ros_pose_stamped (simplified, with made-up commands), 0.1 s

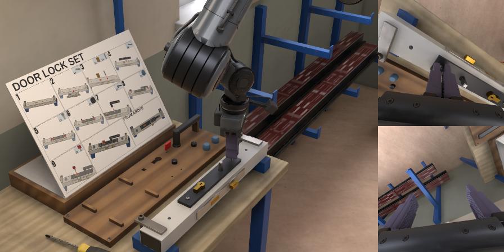R 547 -24 1225, 0 0 -100, 0 100 0, 94. L 192 233 987, 0 0 -100, -68 74 0, 7. Base. Camera -653 919 1719, 71 -47 -52, -55 -83 0
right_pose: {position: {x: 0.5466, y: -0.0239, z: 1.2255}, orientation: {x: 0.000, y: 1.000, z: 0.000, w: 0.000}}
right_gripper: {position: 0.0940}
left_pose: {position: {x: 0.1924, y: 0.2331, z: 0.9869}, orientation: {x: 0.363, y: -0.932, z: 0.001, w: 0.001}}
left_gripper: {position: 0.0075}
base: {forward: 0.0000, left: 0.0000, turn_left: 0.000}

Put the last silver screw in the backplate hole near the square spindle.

left_pose: {position: {x: 0.1919, y: 0.2323, z: 0.9824}, orientation: {x: 0.363, y: -0.932, z: 0.001, w: 0.001}}
left_gripper: {position: 0.0002}
base: {forward: -0.0001, left: 0.0002, turn_left: 0.000}
